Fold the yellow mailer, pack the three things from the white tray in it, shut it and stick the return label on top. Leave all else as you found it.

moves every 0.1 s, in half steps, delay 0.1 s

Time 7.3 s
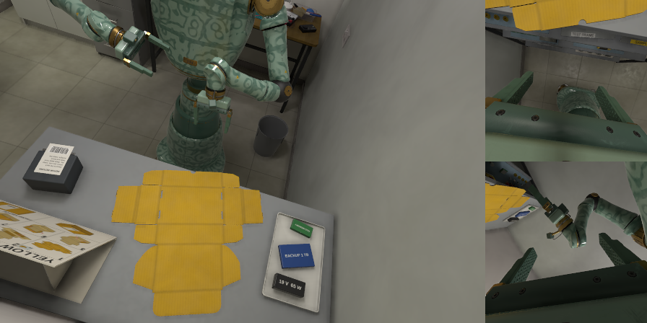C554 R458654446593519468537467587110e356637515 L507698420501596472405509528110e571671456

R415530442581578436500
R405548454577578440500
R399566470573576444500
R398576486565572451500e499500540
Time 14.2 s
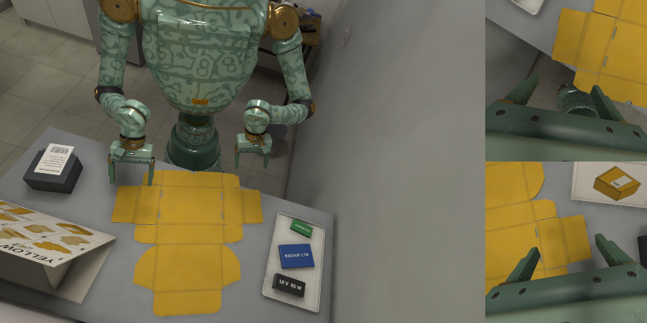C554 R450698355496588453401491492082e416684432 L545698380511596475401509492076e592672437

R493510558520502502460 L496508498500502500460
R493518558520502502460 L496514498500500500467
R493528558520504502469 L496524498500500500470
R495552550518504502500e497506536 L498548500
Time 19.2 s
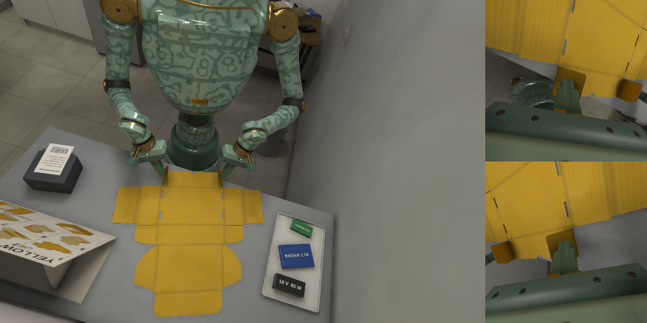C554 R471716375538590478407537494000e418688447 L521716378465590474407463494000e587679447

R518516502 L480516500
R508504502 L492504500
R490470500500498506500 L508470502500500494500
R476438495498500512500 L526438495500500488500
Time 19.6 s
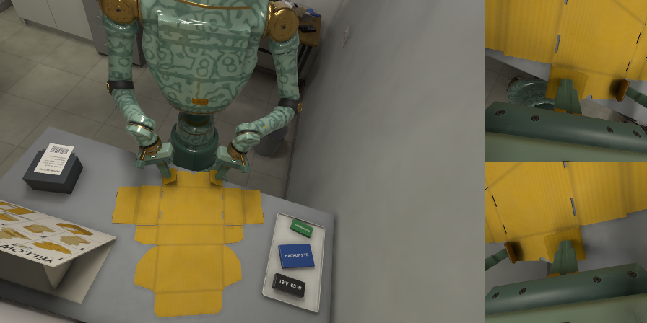C554 R474718375537590478407537494000e421689448 L518718378466590474407463493000e583680446

R463438463498500518500 L541438465500500482500
R458458427499500522500e512486420 L550458433499500478500
R458478401499500524500 L554478409501500476500
R460490395499500524500 L554490401501500476500
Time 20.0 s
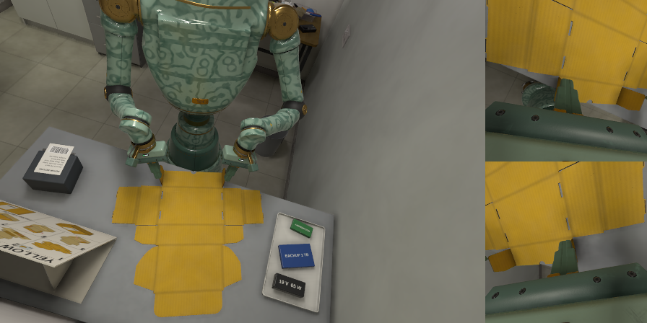C554 R467707365525594477403524493000e422687437 L526707369479594473403476494000e585676437

R460492395497500524500 L554494401501500476500
R460492395497500524500 L554494401499500476500
R460492393497500524500 L554492401499500476500
R460498395497500524500 L554496401499500476500
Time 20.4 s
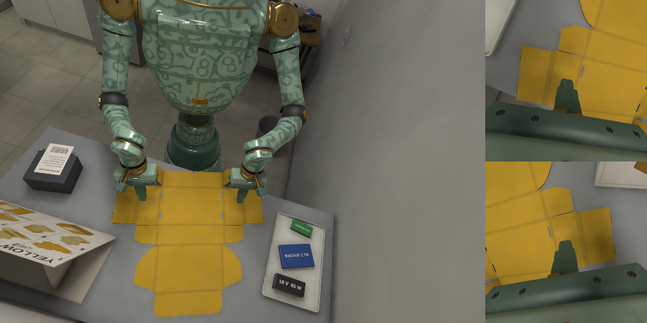C554 R459706345510597476401509493000e424680418 L536706350493597475401491494000e581668422

R464516405497500522500 L548516409499500478500
R470540419496500518500 L540540425500500480500
R481560450496500510500 L525562455
R492566482496500504500 L510568484
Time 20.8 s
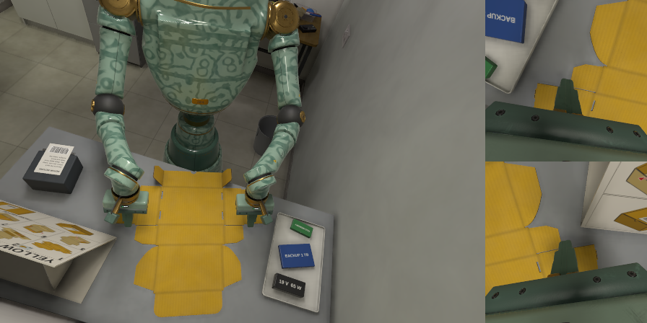C554 R452710325495597476401493493000e425670403 L546710331508597476400507494000e573660410

R496546500 L502546500496500498500
L500516504
L500502502
L500500500500500500500
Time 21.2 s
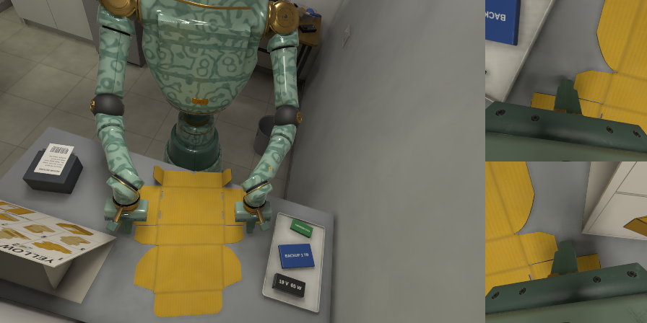C554 R451720322493596474401491493000e425669402 L548720329510596475401509494000e570661409

L500500500
hold
R500502500 L500502502
R502516498 L502514500
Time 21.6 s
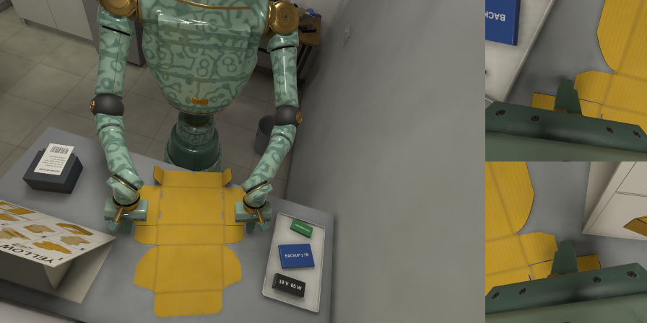C554 R451720322493596474401491493000e425669403 L547720329510596475401509494000e570661409

R504530496 L502528498
R504530498 L500530498
R502520500 L500522500
R500510502 L502510502
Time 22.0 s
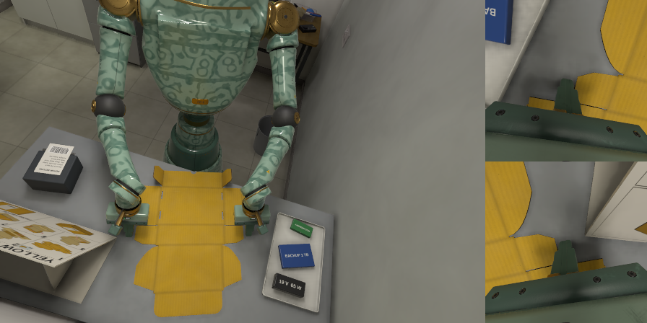C554 R452725322493596474401491493000e426669402 L548725328510596475401509494000e569661409

hold
hold
R510502502 L490502500
R518500502 L482500500
R520498502 L480498500
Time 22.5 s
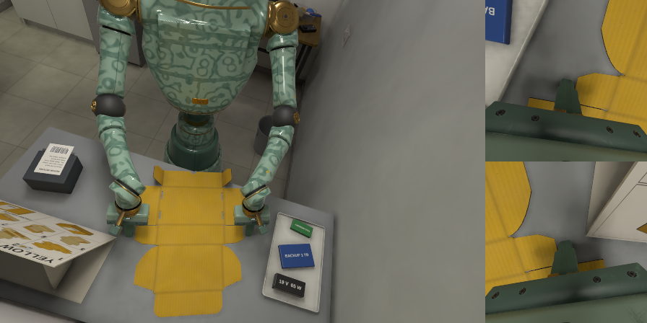C554 R452725322493596474401491493000e427669402 L548725328511596475401509494000e568661409

R512494502 L490494500
R510482502 L492482500
R510470502 L488470500
R516464502 L484464500
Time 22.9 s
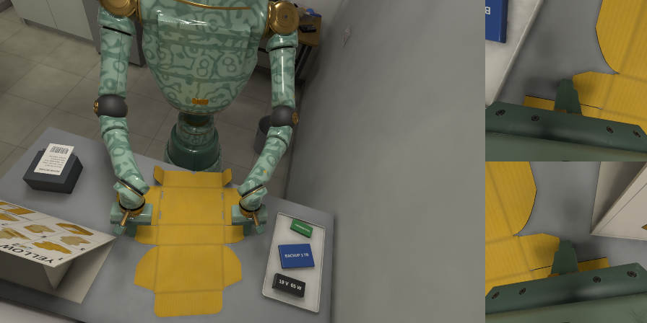C554 R454724322492596474401490493000e428669402 L546724328511596475401510493000e567661409

R520462502 L480462498
R524466501 L476466499
R520474502 L478472499
R498488500 L502488502
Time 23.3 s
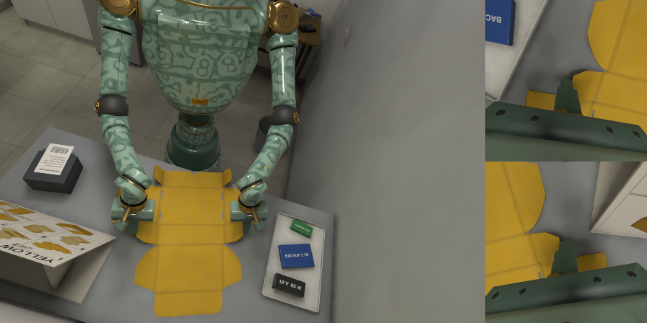C554 R456717322492596474401490493000e429668401 L543716328512596475401510493000e567660408

R476508499500500496500 L524508501500500504500
R468540499500500490500 L532540503498500512500
R476562501502500482500 L522562503498500518500
R490548500500500486500 L510550502498500514500
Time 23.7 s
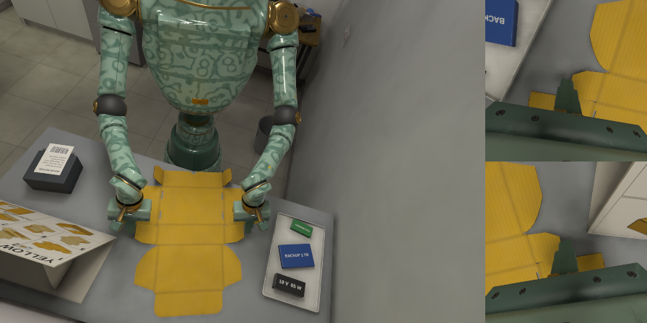C554 R453719322496597474400494493000e427669402 L546719328507597475400506494000e570661409

R504520500500500494500 L494520500
R514500502500500498500 L486498500
R518490504500500496500 L482490500500500504500
R520478504500500486500 L482478498498500514500
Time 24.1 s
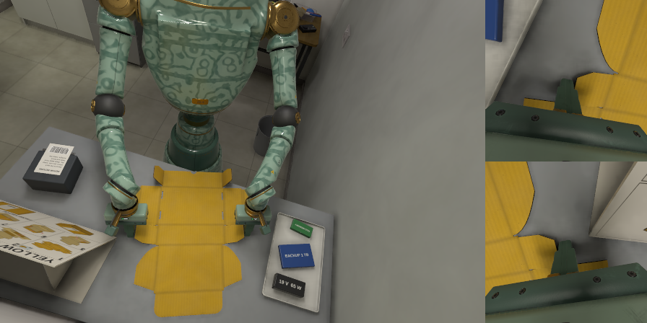C554 R453725322502597475400500493000e426670403 L546725329501597474400500494000e570662410

R524468501501500474500 L476468499499500526500
R538462503503498466500 L462460499499500534500
R552460505505498462500 L448460497499500538500
R564472505505498462500 L436472497499502538500
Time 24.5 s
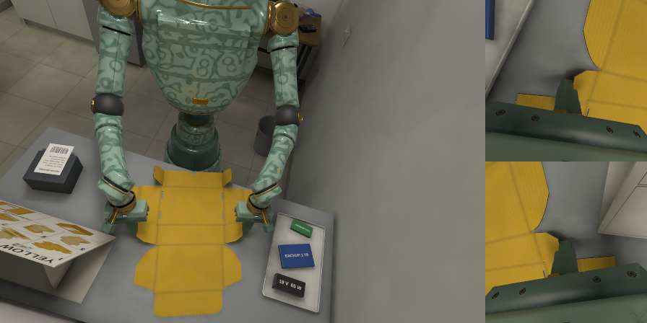C554 R457719322517596476401515493000e425670404 L542719328487596474401484493000e572662411

R566482502503500470500 L436482495501500532500
R562494505502500482500 L438494495500500520500
R556506507502500492500 L442506497
R544518505 L454518499
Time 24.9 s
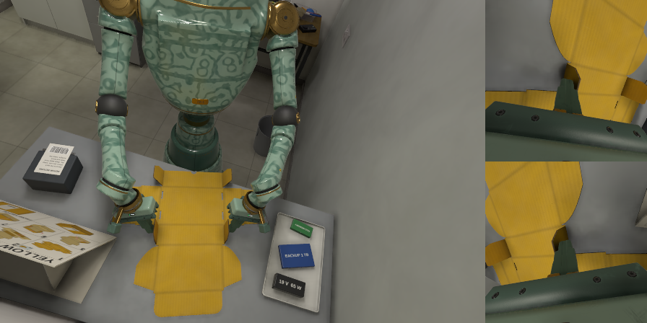C554 R471715323537590478407536494000e429670403 L529715327466590474407463493000e569663411

R532520503 L468522499
R520516502 L482516498
R508504502 L492504500
R492472500498500504500 L508470502500500494500
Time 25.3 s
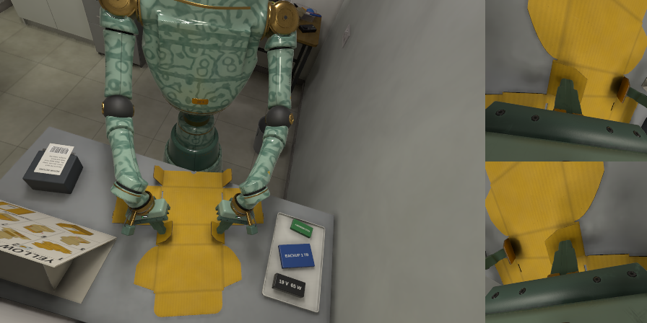C554 R478719324538590479407537494000e433670403 L521718327466590474407463494000e563663410

R476442503498500510525 L524440507500500488525
R458438521498500516500e470502503 L539438525502500484500e546494507
R445452541501500522540 L549454547504500480540
R439472555503498522531 L553472563503500478531
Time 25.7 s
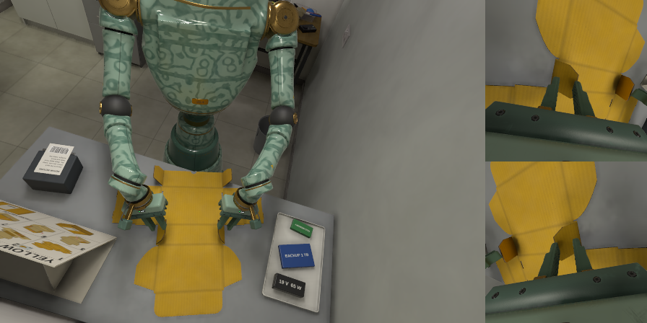C554 R475711324533592478406533493024e430670403 L524711328471592473405468494024e569662410

R437484559503498522534 L554482569505502478534
R435492563503500522500 L554492571506502480500
R435498561503500522519 L554498571506500480519
R435522557502500518500 L556522567506500482500
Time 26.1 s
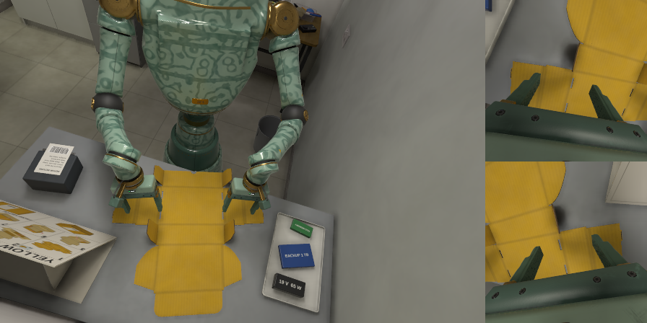C554 R461706337517596478401516493087e421675410 L536705342486596476401484494087e580665417

R437548547502500514500 L555548557506500486500
R449564533502500510500 L547566539504500492500
R464564517 L532564521
R480540506 L518540510
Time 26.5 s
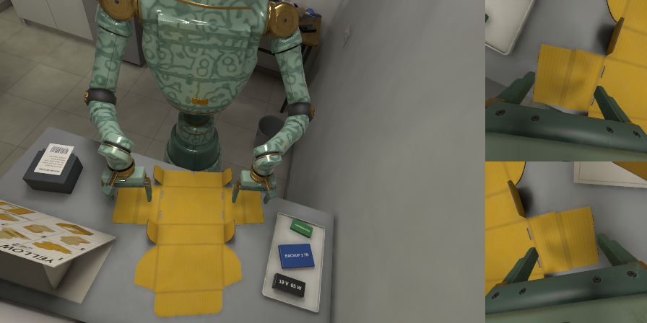C554 R449714347507598479400505493105e413679420 L547714354496598479400494493105e588668426

R492514502 L508514504
hold
hold
R500514502 L500514502
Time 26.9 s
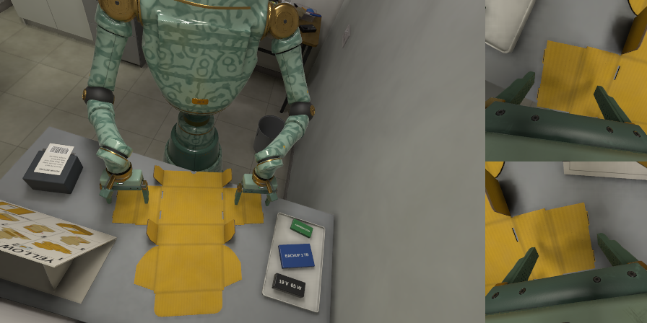C554 R446719347506598480400505493105e411679422 L550719355496598479400495493105e589669429

R502528502 L500528502
R502532504 L500532502
R500524502 L500524502
R500514502 L498514502
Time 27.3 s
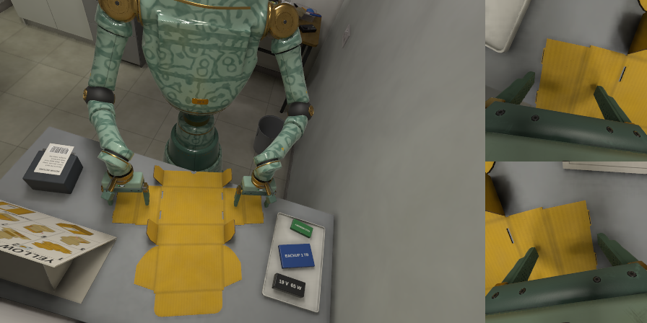C554 R446724348506598480400505493105e411680423 L550723355496598479400495493105e588670429

hold
hold
R510502502 L490502500
R518500502 L482500500
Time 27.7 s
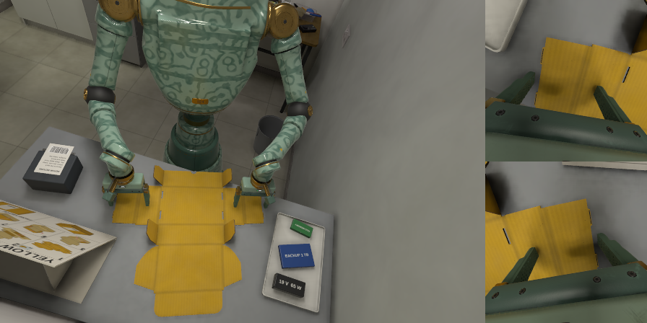C554 R446725348505598479400504493104e411680423 L550725355497598479400495493105e587670430

R520498502 L480498500
R512492500 L488492500
R510480502 L490480498
R512466502 L486466498
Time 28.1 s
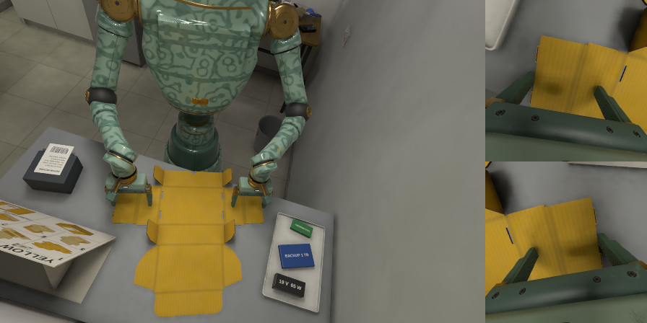C554 R448725348505598480400503493105e413680423 L548725355498598479400496493105e586671429

R520458502 L480458500
R526456503 L474456501
R530462503 L470462499
R528472501 L472472499
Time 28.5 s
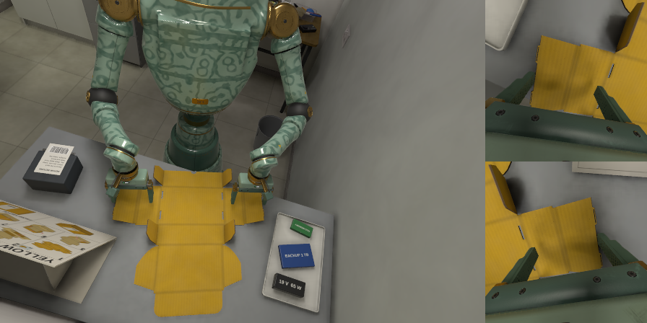C554 R450717348504598480400503493105e414680421 L546717355498598479400497493105e586669427

R502488500 L496488500
R476506499 L524508501
R466540497 L534540503
R472566499 L528564503
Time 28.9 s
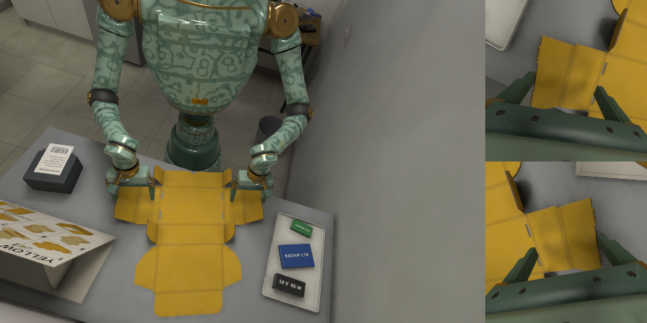C554 R450714348505598480400504493105e414679420 L546714355497598479400495493105e587669426

R490554500 L510554502
R508524502 L492524500
R518502502 L482502500
R518490502500500498483 L482490500500500502483
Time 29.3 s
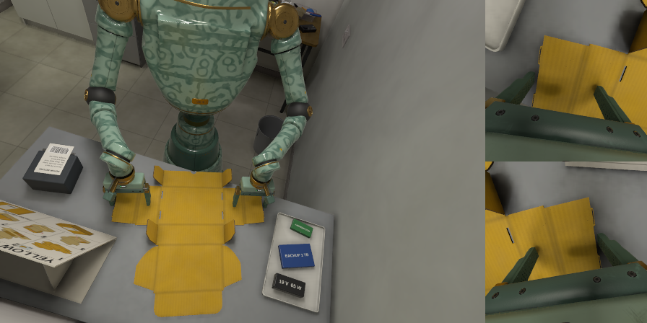C554 R448724348506598480400505493105e412680423 L548724355496598479400495493105e587671429

R518468502502500486500 L482468498498500514500
R536450505501498470491 L462450499499502530484
R554448507499498470500 L442446499497502530500
R572456506499498476489 L424454498495502524489
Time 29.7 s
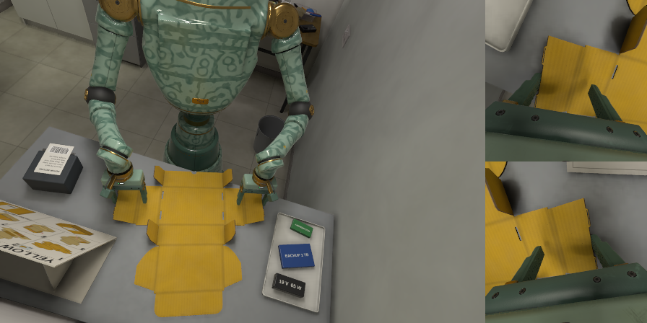C554 R448717348512597480401510494083e412679422 L548717355491597479401489492083e589669429

R574458506500500480500 L424458496494500518500
R562448503498500486490 L436450493494500514490
R560448505498500490500 L440448497496500510500
R562454507500500492490e540498483 L438454497500500508490
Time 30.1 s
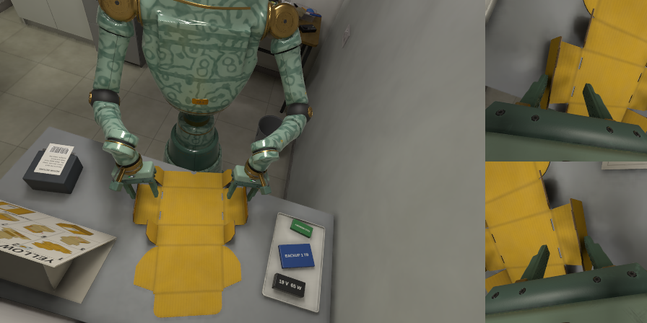C554 R460709349523595479403522494062e417680420 L536709354481595476403478493063e586669426

R568468504502500488500 L432468496500500512500
R574484504502498484496 L426484496500502516496
R574504504502498484500 L426504496500502516500
R572520506502500486500 L428520496500500514497
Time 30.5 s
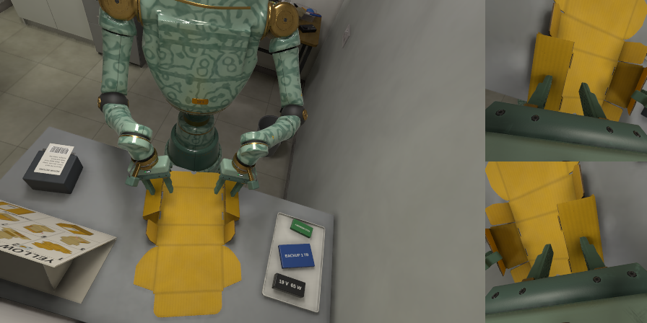C554 R474701350530593479404529494048e425680417 L522701353474593475404471493049e579669421

R566530506502500488500 L432530496500500512500e452522505
R552530505 L448530497498500508504
R500508502500500498500 L500508502
R444482497498502504508 L556482505498498496507
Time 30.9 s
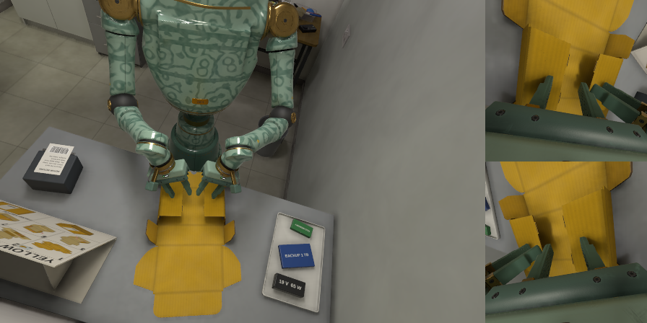C554 R490705351538590481408538493048e432681418 L506705352465590475408462494049e570672421

R406470494496502510500 L594470508498498490500
R394470492496502514513e444494501 L606470508498500484508
R398464492496500518500 L602464506500500480500
R416454494497500522500 L584452504499498478500
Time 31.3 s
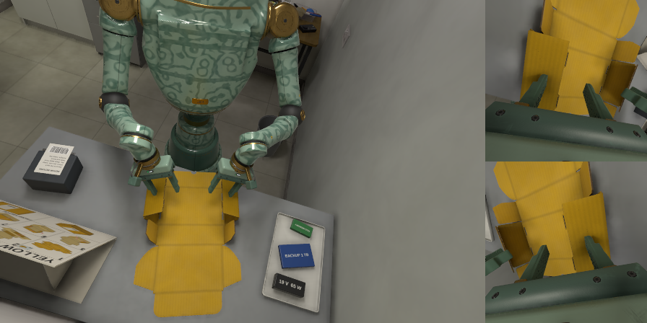C554 R474700350533592478406533494064e423680418 L522700353470592473406467494064e580670423

R452438497497500522500 L548438503500498480500
R486430500498500518500 L514430502502500482500
R500452500e485470460 L500452500
R500482500500500504500 L500482500500500496500
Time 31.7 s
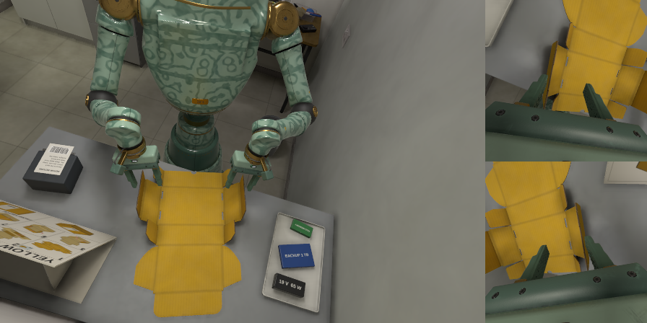C554 R464688349520595476402519493064e417675411 L532688354483595473402481493064e587662419

hold
hold
hold
hold
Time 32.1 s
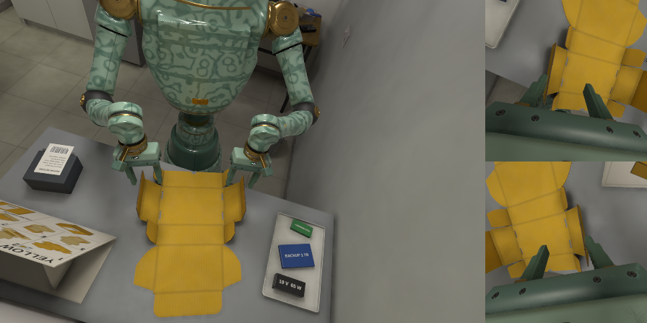C554 R464686349519595476402517493064e415673409 L532686354485595473402482493064e587660417

R502502514500468506504e474484491 L474502497496530498506
R507504528500436514509 L450506495490560498511
R507504536500422516500e464472483 L436508493488572498500e462516493
R507504536500422516504e470474485 L438508493488572498505e462514491
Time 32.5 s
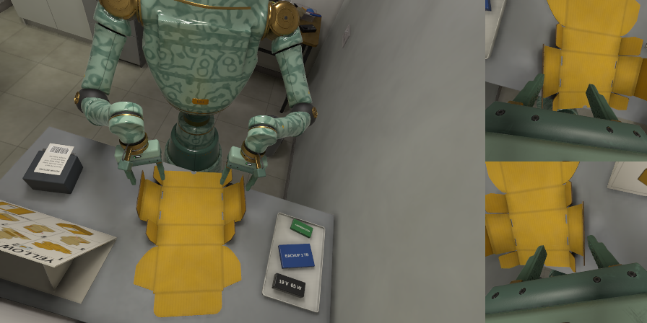C554 R465687352519596480405513471073e411670407 L527687353480594474403483515075e585661416

R505504536500422516500e470470481 L440506495488572498500e462508489
R505504536502422516504e480472482 L440506495488572498506
R505502534502422516500e482470478 L440508495488572498500
R507504534500422514505e486470478 L440508495486572500505
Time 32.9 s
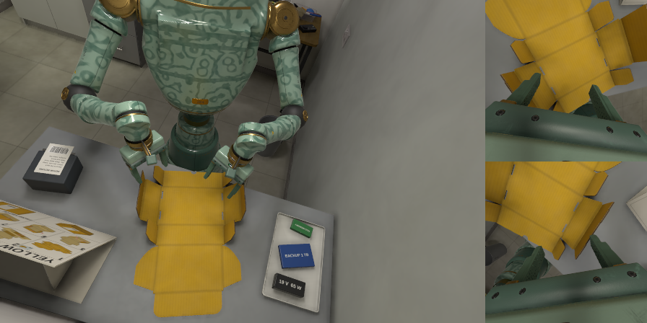C554 R466688359516598491435503424081e406664404 L514688352468593480424488563086e576663414

R505506536500422514500e486470478 L440512497486572500500
R505508536500422516504e494474480 L438516497488572498505
R503520536500422516500e500484488 L436534497488568498500
R503536536502428516500e504500498 L438556495490558500500
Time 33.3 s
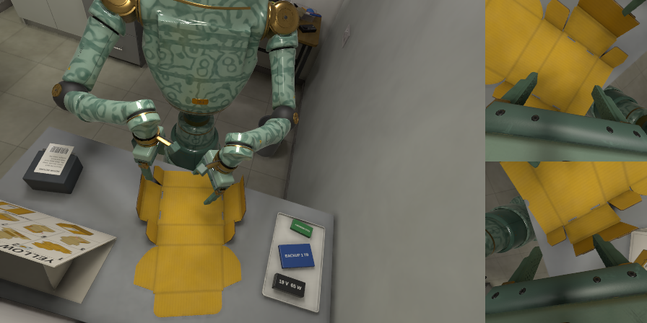C554 R467689366507600498487499401090e403659399 L501691351461592491466495594096e566662409

R503568532502452510500e509534526 L448578497494534500500
R501594524500480504500e513564554 L458590499496514500500
R498596516e515568564 L464596499
R500584508 L468594499
